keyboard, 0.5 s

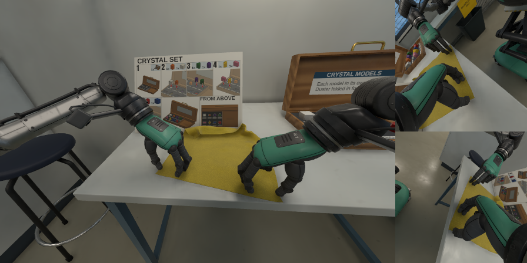R 131 251 180, 0 100 1, -96 -1 29, 42, tips 14 18 125, 24 75 125, 7 75 125, -10 40 66, -21 39 59. L -86 251 247, 0 100 0, -95 0 32, 42, tips 15 -18 125, 24 -74 126, 6 -75 125, -10 -40 66, -21 -39 59. Base. Head 6 5. Camera 267, -2 51 86, 100 5 0

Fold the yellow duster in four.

R> a7 w2 x36 thumb 1 18 -4 index -1 -12 -1 middle -1 -12 -2 ring 0 -1 -5 little 1 0 -4 L> d7 s2 x37 thumb 1 -19 -4 index -1 13 -2 middle 0 12 -2 ring 0 0 -6 little 1 -1 -4
